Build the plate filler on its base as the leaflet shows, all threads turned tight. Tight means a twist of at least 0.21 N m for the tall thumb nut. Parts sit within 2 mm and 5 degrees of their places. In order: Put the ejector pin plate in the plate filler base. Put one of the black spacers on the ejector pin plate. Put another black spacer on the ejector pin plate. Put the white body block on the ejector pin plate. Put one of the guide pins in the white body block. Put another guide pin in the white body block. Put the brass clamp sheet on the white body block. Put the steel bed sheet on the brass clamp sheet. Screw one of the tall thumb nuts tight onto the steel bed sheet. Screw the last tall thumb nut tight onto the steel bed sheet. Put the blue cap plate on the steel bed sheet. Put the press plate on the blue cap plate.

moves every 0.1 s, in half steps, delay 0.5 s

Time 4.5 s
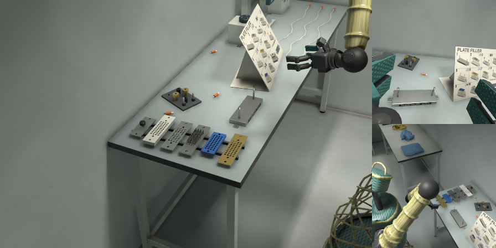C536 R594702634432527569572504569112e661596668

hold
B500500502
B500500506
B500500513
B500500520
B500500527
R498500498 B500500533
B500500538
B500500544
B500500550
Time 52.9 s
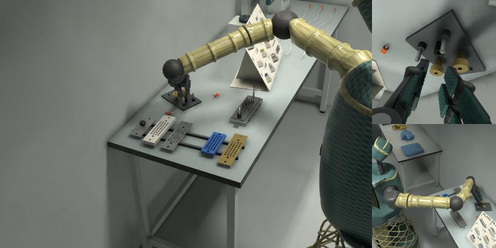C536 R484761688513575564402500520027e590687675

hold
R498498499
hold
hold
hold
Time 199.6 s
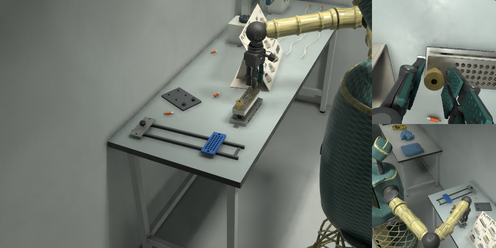C536 R562755685500600500442500418037e682688685

R500498500501400498500
R500498497501400498500e499506502
R500498497500402500500
R501500498500402500500
R500498500500402500500
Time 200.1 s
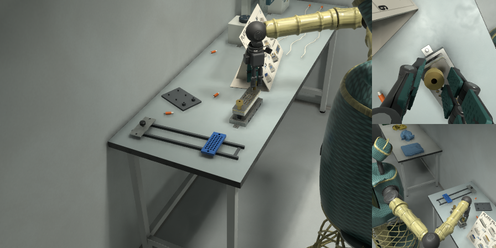C536 R562755685499600500532500405037e682688685

R498498499500400500500
R498500499500400500500
R500500497500400500500
R501498498500400500500e500506500
R498498499500402500500
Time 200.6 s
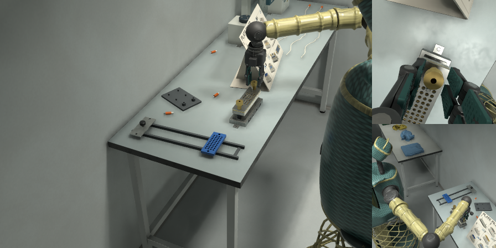C536 R562755685500600501595500469037e682689685

R500500500500410500500
R498498499500422500484
R500498497500474500500
R500500497500538500500
R501500498500578500500
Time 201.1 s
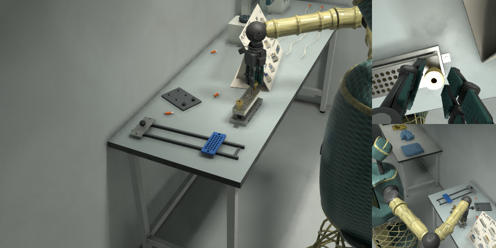C536 R562755685500600500581500559037e682689685

R501500498500592500500
R501500498500598500500e497506500
R501500498500600500500
R501500498500600500500
R500500497500600500500
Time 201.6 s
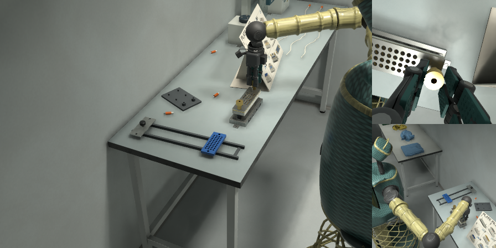C536 R562755685500600500554500584027e682688685

R500500497500600500500
R500500497500598500500
R500500497500598500500e497506500
R500500497500600500500
R501500498500600500500
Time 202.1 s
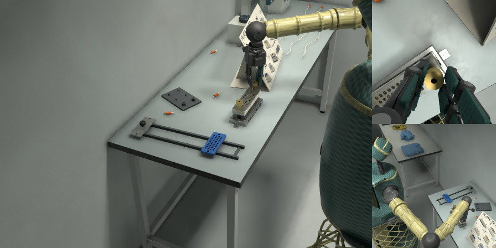C536 R562755685500600500600500509027e682689685

R501500498500600500500
R498500499500600500500
R498500499500598500500
R498498499500598500500e502508501
R500498500500600500500
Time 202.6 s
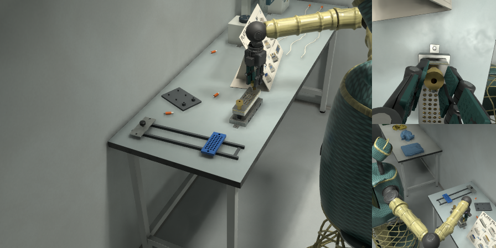C536 R562755685500600501566501425027e682689685

R500498500500600500500
R500498500500600500500
R500498500500600500500
R500498500500600500500
R500498500500598500500
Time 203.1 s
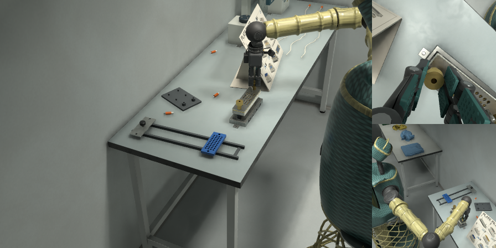C536 R562755685500600501479500402027e682689685

R500498500500598500500
R500498500500600500500e500502500
R500498500500600500500
R500498500500600500500
R500498500500594500500
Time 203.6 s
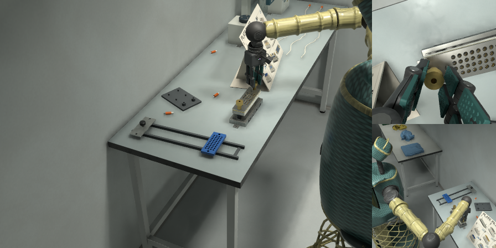C536 R562755685500600500409500459027e682688685

R500498500501584498500e502506501
R500498500501558498500
R501498498500526500500
hold
hold
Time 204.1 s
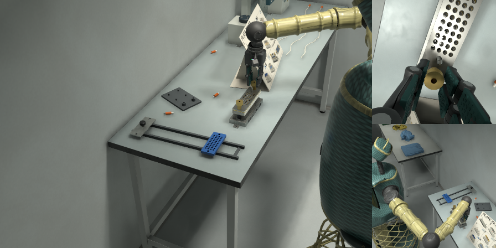C536 R562755685500600500413500549027e682688685

R501498498500466500510
R501498498500432500500
R500498500500414500500
R498498499500406500500
R498500499500402500500
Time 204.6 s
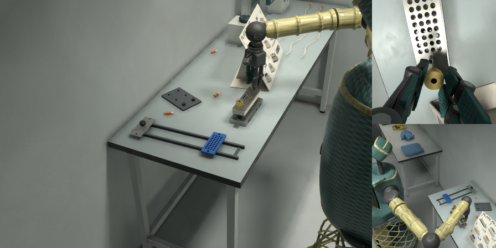C536 R562755685500600500443500582027e682689685

R500500497502400501500
R501498498502400501500
R498498499501400498500e502506501
R498498499501402498500
R498500499500402500500
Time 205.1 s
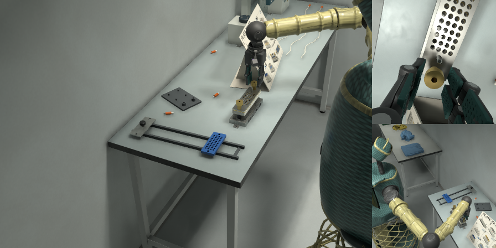C536 R562755685500600500406500535037e682688685

R501498498500400500500
R501498498500400500500
R498500499500402500500
R498500499500402500500
R500498497500400500500e497506500
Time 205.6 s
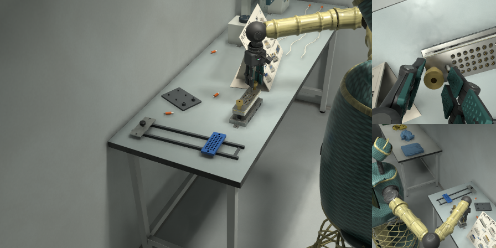C536 R562755685500600501416500445037e682689685

R500498497500400500500
R501500498500400500500
R500498500502400501500
R500498500502402501500
R500498497501402498500
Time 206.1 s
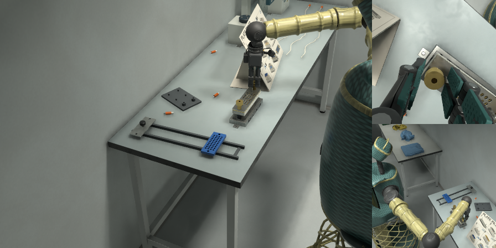C536 R562755685500600500504500400037e682689685

R500500497501400498500
R498500499500400500500e502508501
R500498500500402500500
R501500498500402500500
R498498499500400500500
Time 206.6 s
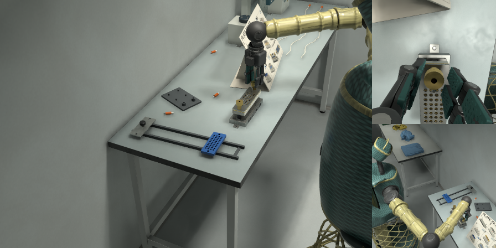C536 R562755685499600500577501437037e682688685

R498498499500400500500
R500498497500402500500
R501500498500410500500
R501500498500422500478
R498498499500474500500
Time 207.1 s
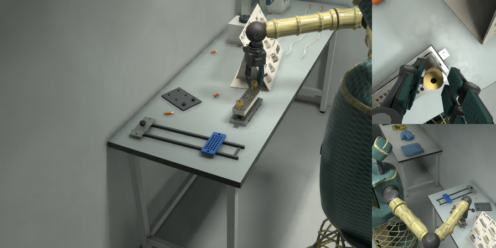C536 R562755685500600500597500525037e682689685

R498498499500536500500e497506500
R500498500500576500500
R500498500500592500500
R500498500500598500500
R500498500500600500500
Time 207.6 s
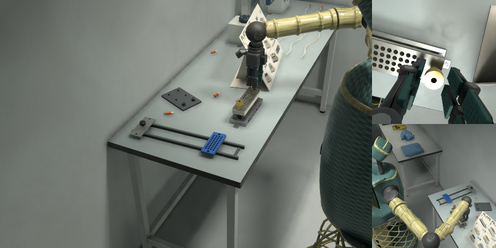C536 R562755685500600500544500590037e682688685

R500498500500600500500
R500498500501598498500e502504501
R500498500501598498500
R500498500500598500500
R500498500500598500500
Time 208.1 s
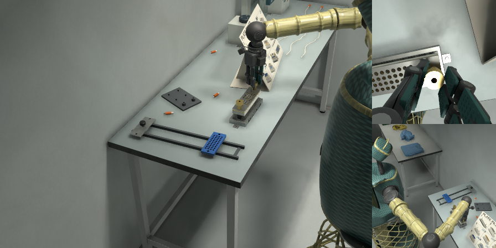C536 R562755685500600500589500546027e682688685

R501498498501598498500
R501498498501598498500
R501498498500598500500e497506500
R501498498500598500500
R501498498500598500500
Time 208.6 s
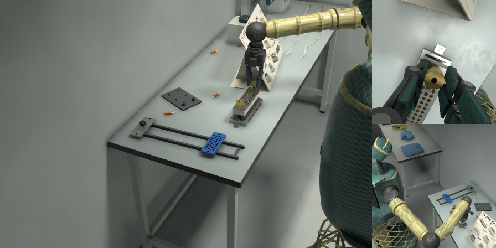C536 R562755685499600500590501457027e682689685

R501498498500598500500
R501498498500598500500
R501498498500598500500
R501498498500596500500e497504500
R501498498500578500500
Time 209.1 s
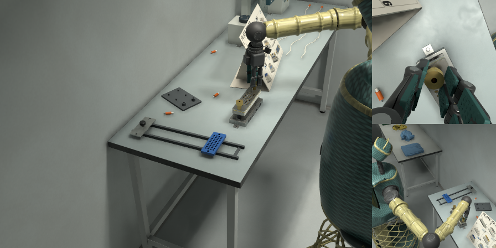C536 R562755685500600500520501402027e682689685

R500498497500556500500
R500498497500544500500
R500496497500540500500
R501496498500538500500
R501496498500538500500
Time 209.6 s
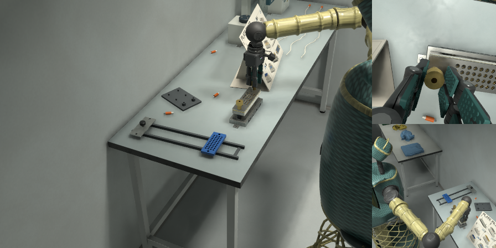C536 R562755685500600501429500430027e682689685

R500496497500540500500
R500496497500540500500
R500496497500540500500
R500496497500540500500
R500496497500540500500
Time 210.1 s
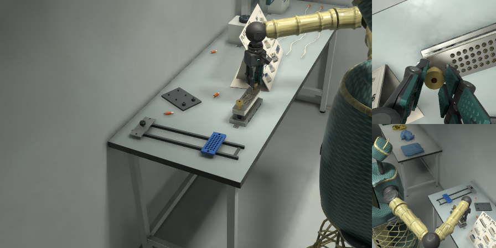C536 R562755685500600500408500461027e682688685

R500496497500540500500
R500496497500538500500e504510501
R500496497500538500500
R501496498500540500500
R500496497500542500500
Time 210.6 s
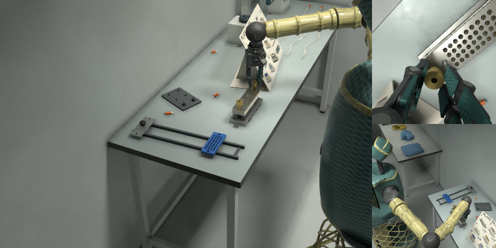C536 R562755685500600500400500498027e682688685

R500496497500542500500
R500496497500540500500
R500496500500532500500
R501496498500524500500
R500498497500496500500
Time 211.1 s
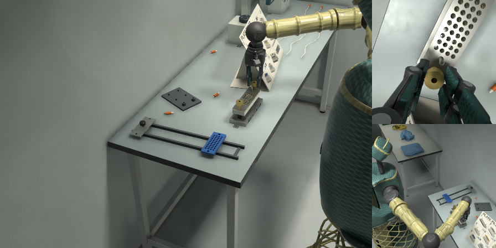C536 R562755685500600500406500534027e682689686

hold
hold
hold
hold
R500498497500498500511
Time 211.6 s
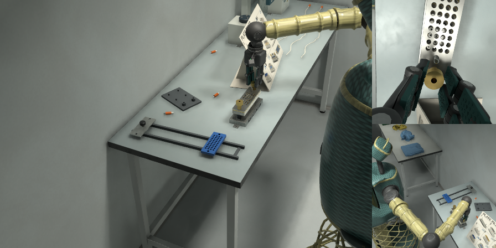C536 R562755685500600500420500560027e682689686

hold
hold
hold
R500496500
R500482500
R500466497502498501500
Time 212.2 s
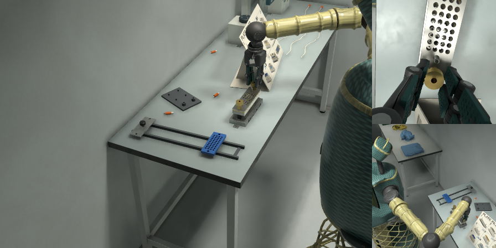C536 R562755685500600500418500557028e682689686

R496456492503490500500
R493456487506484499528
R488460483508476499500
R486468479510470500500
R486478476512466501500
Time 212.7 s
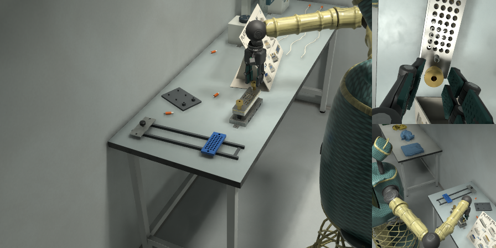C536 R562753685500600500417500556038e682688685

R486486476512466501500
R484492478512466501500
R484494478512464501500
R484496475510464500500
R484496475510466500500e488502503
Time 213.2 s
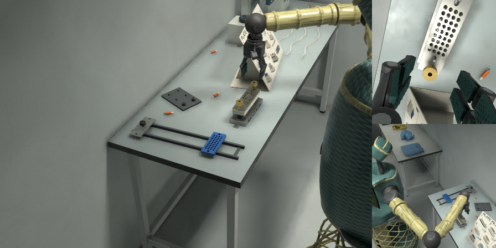C536 R559743681499600507407496538066e680685686

R484498475512466501500
R486498476512464501500
R486496476512464501500
R484496475512466501500
R484498475510466503500
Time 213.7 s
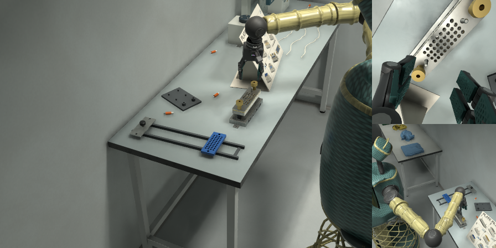C536 R555741674494598516400493504066e677684686

R484498475510466503500
R486496476512466501500
R483496476512464501500
R483498476510464500500
R484498475512466501500
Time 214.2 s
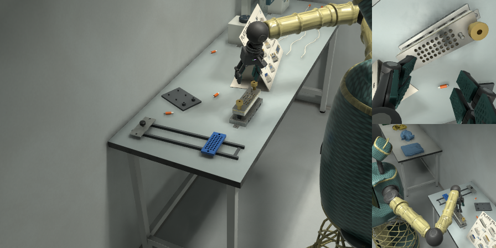C536 R551740668486596524405493471066e675683687

R485498473512466501500
R484496472512464501500e494504501
R481496470512466501500e490506503
R479498466510468500500
R472498458509472502500
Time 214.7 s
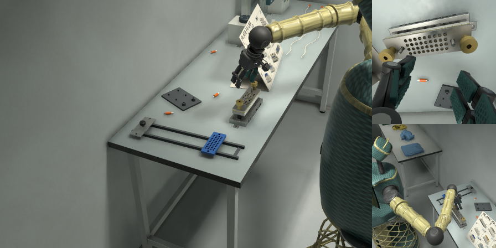C536 R546740662476593528420497440066e673682687

R468498450506478502500
R464500442503484500500
R461502436502486497500
R464504442502482494500
R470506451501476493500
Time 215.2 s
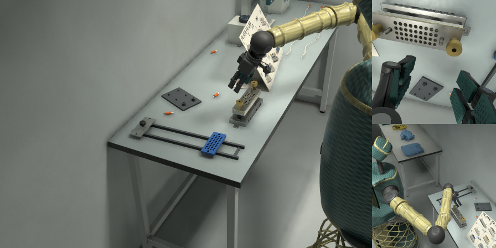C536 R541739654466590528442504418066e670682687

R478508460500470490500e462496500
R482510468500466490500
R482510471500464490500
R485508473503464490500
R487510475503466490500
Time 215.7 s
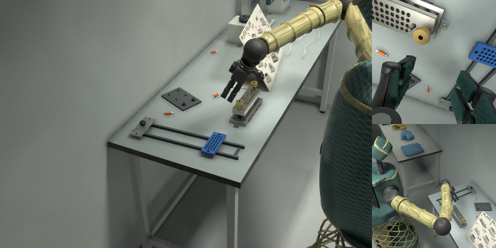C536 R532740638464590525458508410066e655677688

R486510476501466488500
R486510476501464488500e471498498
R485510473501464488500e468498498
R487510475501466488500e467498497
R484510475501466488500e461496495
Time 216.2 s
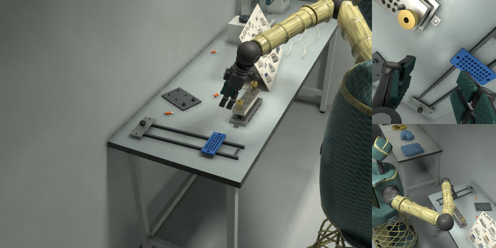C536 R527743630467593516490513401066e646675688

R486510476503466490500e464496494
R487510475503464490500e462494493
R487510475501464488500e462494493
R484508475501466488500e458498492
R486510476501466488500
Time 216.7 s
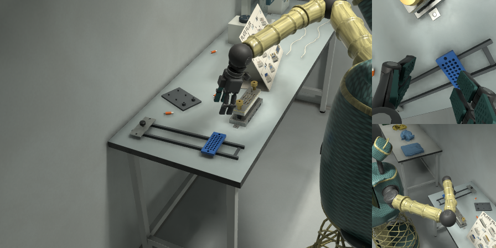C536 R523746623474596507524514404066e637673687

R487510475501466488500
R487512475503466490500
R486514476503464490500
R486520476501464488500e451506487
R486526476501466488500e453510489
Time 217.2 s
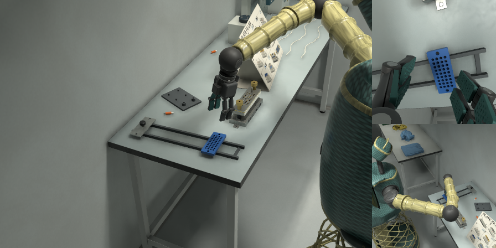C536 R519748617483599502556511418066e626672685

R487534477502470491500e456512488
R489540481502474491500e460514489
R493542487502482494500e471514492
R497542490500488497500e479516494
R498530496e487516497
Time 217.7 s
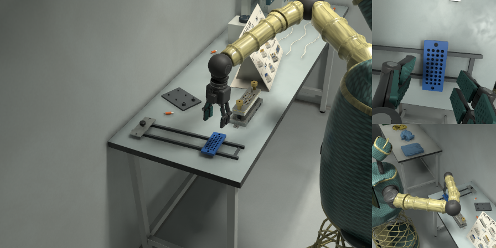C536 R515753610494600500581505441066e614672682

R500518500500498500500e493512499
hold
hold
hold
hold
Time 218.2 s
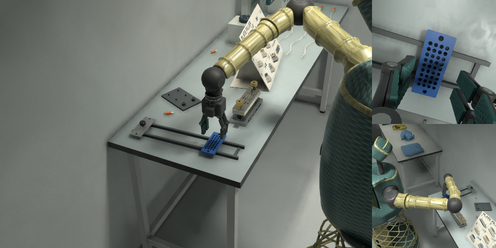C536 R513764606500600500590500457066e604675680

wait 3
R500500500
hold
hold
R498514499e498512499
R497526500e496520499
R496532502e491522498
R496530502
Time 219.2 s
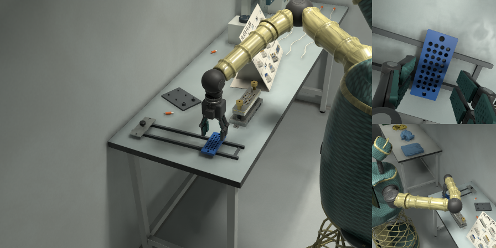C536 R513766607500600500591500457066e603677680

R500532497
R501528498
R501522498
R500514500
hold
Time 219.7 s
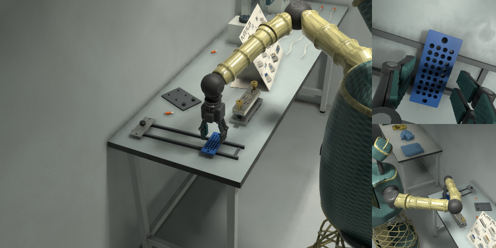C536 R512771607500600500590500457066e603680680

hold
R500500497500502500481
hold
R500500500
hold
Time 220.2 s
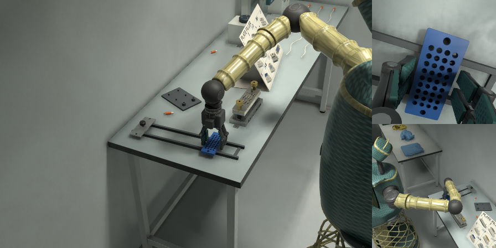C536 R512777607500600500591500457066e601683679

hold
hold
R498482499
R500464500e507486501
R503440502e518476504
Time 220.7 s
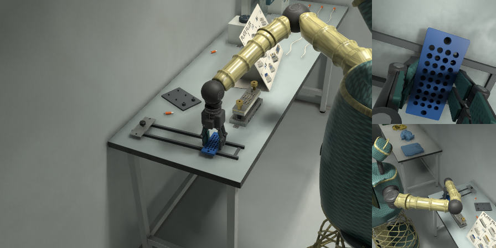C536 R512777607500600500590500457055e601683679

R508422509e525468504
R517414524e541464509
R528414539e556470513
R537424557e575474518
R544436567501502498500e582484519
R549448574
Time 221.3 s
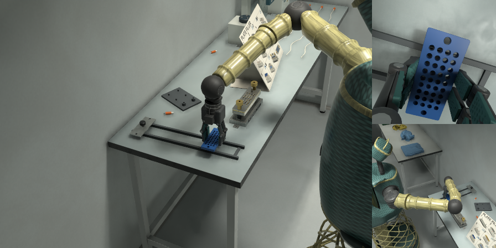C536 R513770607499600500590501457055e603680680

R551456578
R554466580498502499500e593508514
R556472584e593516512
R556482587501502498500e592516509
R556490587e588518505
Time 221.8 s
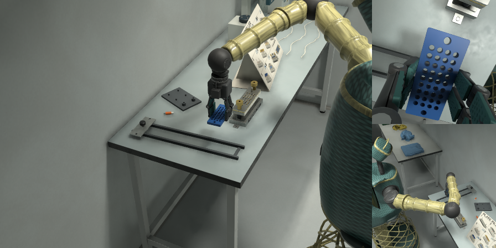C536 R521749619499600500590501456055e621672684

R556498584501502498500e584524503
R554508583e581526500
R550520575501502498500e572528498
R542528563
R526534541
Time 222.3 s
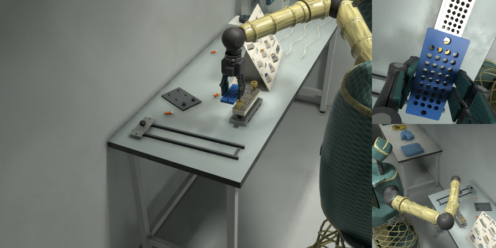C536 R536740642500600500589500455055e647674688

R512534520
R503526505
R501516498
R500506497
hold
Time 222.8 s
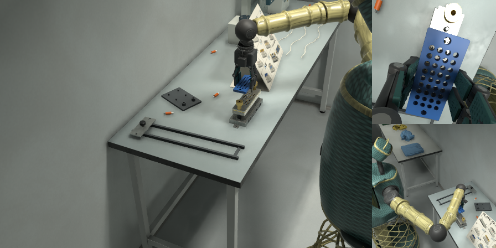C536 R550743663501600500589499454055e667681688

hold
hold
hold
R500502500500502500500
R500506500
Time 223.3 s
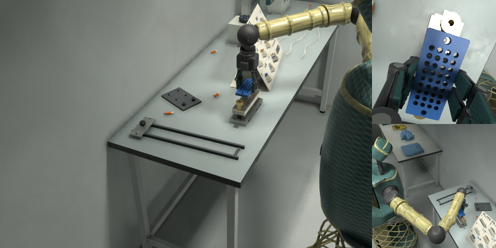C536 R552750666501600500589499454055e669683688

R501510498
R501510498
R500508497
R498506499
R498506499
R501504498
R501506498
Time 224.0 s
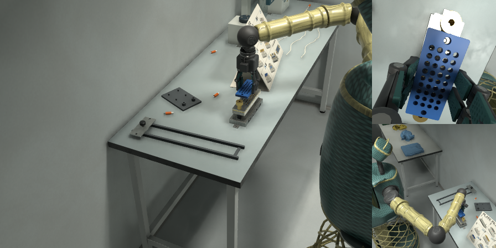C536 R552752666501600500588499453055e669683688

R500508497
R498508499
R500506500
R501506498
R501506498
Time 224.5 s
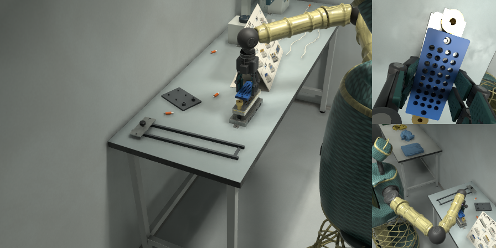C536 R552754666501600500588499453055e669684688

R498506499
R498504499
R498506499
R500508497
R500508497
